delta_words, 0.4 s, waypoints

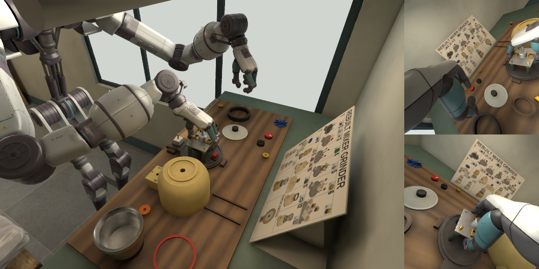R -8 548 643, 5 100 -6, 85 -8 -52, 57, tips 22 21 153, 34 101 155, 10 95 154. L 160 434 845, 0 100 1, -50 -1 86, 13, tips 24 -35 133, 26 -82 136, 9 -55 92. Base. Camera 629, -1 62 78, 100 2 0

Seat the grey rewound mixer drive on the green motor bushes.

R right 2 up 3 near 1 cw 1 close 15t502513498i499492500m499495498 L up 1 open 1t500500500i500499500m500500500
